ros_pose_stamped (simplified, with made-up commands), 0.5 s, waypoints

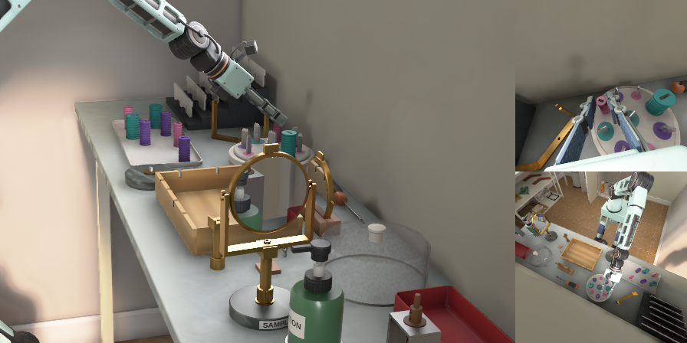R 752 275 109, 75 8 -66, 12 -99 1, 27. Base. Camera 190 -1550 678, 26 90 -35, 96 -26 3
pose: {position: {x: 0.7522, y: 0.2751, z: 0.1094}, orientation: {x: -0.909, y: -0.055, z: -0.412, w: 0.020}}
gripper: {position: 0.0267}
base: {forward: 0.0000, left: 0.0000, turn_left: 0.000}

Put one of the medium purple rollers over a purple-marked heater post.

pose: {position: {x: 0.7307, y: 0.2773, z: 0.1628}, orientation: {x: -0.908, y: -0.062, z: -0.413, w: 0.024}}
gripper: {position: 0.0387}
